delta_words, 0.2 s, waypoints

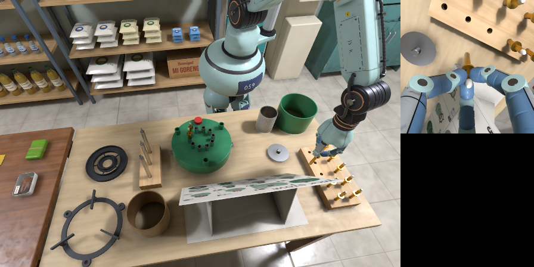R 401 608 379, 1 100 -1, 7 -1 -100, 4, tips 0 -9 146, 10 6 146, -8 4 146. Base. Camera 766, -1 80 61, 100 1 0

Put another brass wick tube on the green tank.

R left 48 up 6 away 18 cw 4 open 1t500515491i480489486m520490487 B500500500
